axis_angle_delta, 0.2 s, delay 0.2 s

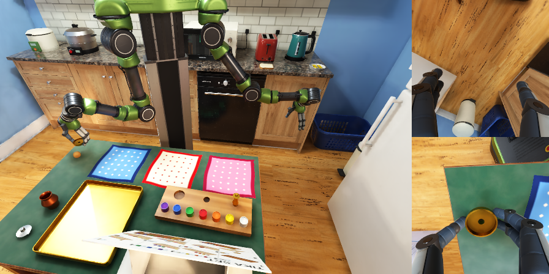R 153 -527 869, 0 -1 -100, 42 91 -1, 45, tips 0 -31 145, 12 30 146, -12 32 146. L 253 740 772, 0 0 -100, -100 0 0, 126, tips 0 75 145, 12 -74 147, -12 -74 147. Base. Camera 1105 -160 1534, -74 25 -63, 32 95 0

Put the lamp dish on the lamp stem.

right position: 9.7 2.4 1.4; rotation: 0.03 -0.01 1.00 18.9; gripper: 3.0; thumb: 0.0 1.4 -0.3; index: 0.0 -1.3 -0.3; middle: 0.0 -1.2 -0.3
left position: 0.0 0.0 0.0
base: 0.0 0.0 0.0
